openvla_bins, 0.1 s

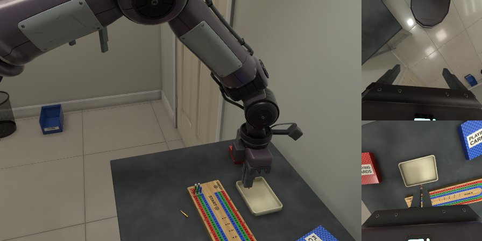R 161 146 748, -1 83 55, 13 55 -82, 4. L -271 -223 900, -1 83 55, -90 -25 37, 110. Camera 607, 1 -83 -55

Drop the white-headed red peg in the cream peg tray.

136 136 131 128 119 122 0 128 128 128 128 128 128 255
